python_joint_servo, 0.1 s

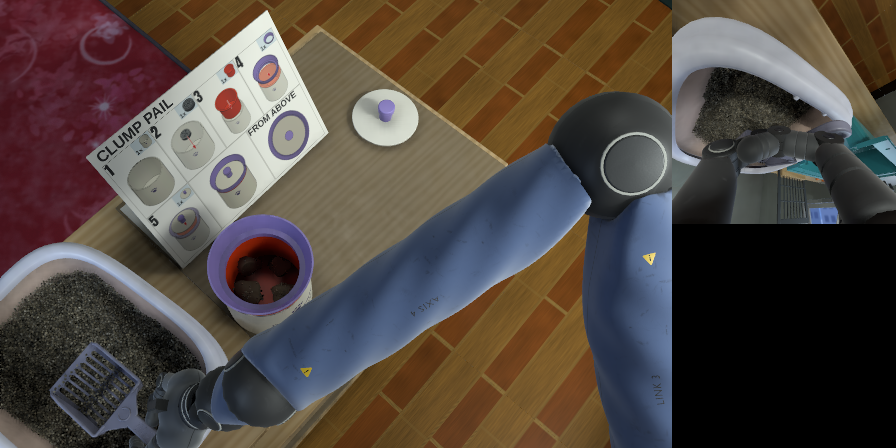R joints 129 22 -120 122 -36 -2 54, 706 115 181, 36 44 -82, -73 68 4, 0, tips 0 -2 164, 15 -26 118, -15 32 178. Torso joints 531. Base. Camera 444 -28 1173, 30 -26 -92, -65 -76 0
arm.servo_j([2.259, 0.387, -2.096, 2.121, -0.634, -0.036, 0.948])
arm.gripper.move(0.000)
arm.move_thumb(0.000, -0.002, 0.164)
arm.move_index(0.015, -0.026, 0.118)
arm.move_middle(-0.015, 0.032, 0.178)
torso.move(0.531)
base.move(0.000, 0.000, 0.000)

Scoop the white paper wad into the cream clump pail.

arm.move_thumb(0.000, 0.003, 0.162)
arm.move_middle(-0.015, 0.017, 0.173)
base.move(0.000, 0.000, -0.001)
